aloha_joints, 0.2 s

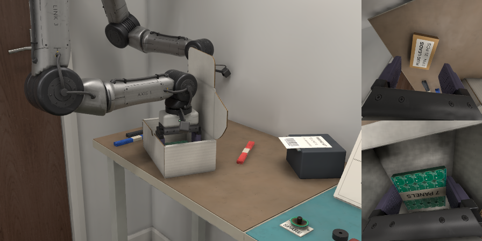R joints -6 12 -35 100 6 -89 108, 293 -107 38, 0 0 -100, -95 -30 0, 86. L joints 6 29 -37 101 27 -88 47, 364 209 72, 0 0 -100, 17 -99 0, 76. Torso joints 542. Base. Camera 277 -1170 480, 2 95 -32, 100 -2 0
[0.106, 0.500, -0.654, 1.757, 0.463, -1.531, 0.828, 0.81, -0.101, 0.208, -0.607, 1.750, 0.111, -1.553, 1.888, 0.91, 0.542, 0.000, 0.000, 0.000]

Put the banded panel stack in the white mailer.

[0.106, 0.500, -0.653, 1.757, 0.463, -1.531, 0.828, 0.81, -0.102, 0.205, -0.609, 1.700, 0.101, -1.497, 1.885, 1.00, 0.542, 0.000, 0.000, 0.000]
